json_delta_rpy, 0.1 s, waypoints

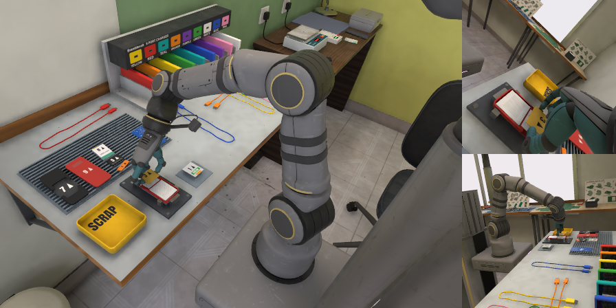R 397 81 39, -8 0 -100, 0 100 0, 24, tips 14 14 91, 14 64 92, 6 38 54. Base. Camera 10 416 586, 35 -65 -67, -82 -56 11

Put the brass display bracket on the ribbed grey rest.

{"arm": {"position": {"x": 10.7, "y": -6.7, "z": -0.3}, "grip": 0.12, "thumb": {"thumb_x": 0.0, "thumb_y": 12.5, "thumb_z": -4.0}, "index": {"index_x": 1.9, "index_y": -13.0, "index_z": -4.4}, "middle": {"middle_x": 0.0, "middle_y": 0.3, "middle_z": -1.4}}, "base": {"forward": 0.3, "left": -0.2, "turn_left": 0.0}}
